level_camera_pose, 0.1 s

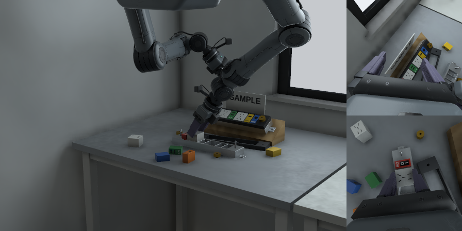R 78 553 1855, -42 84 34, 63 0 78, 44. L 237 397 2018, 68 73 -3, -21 16 -96, 94. Base. Camera 611, 0 26 97, 100 1 0
R519638714458584534563500578044 L559599754568573497479516404094 B500500500

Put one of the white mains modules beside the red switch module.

R520641714458584534563500578034
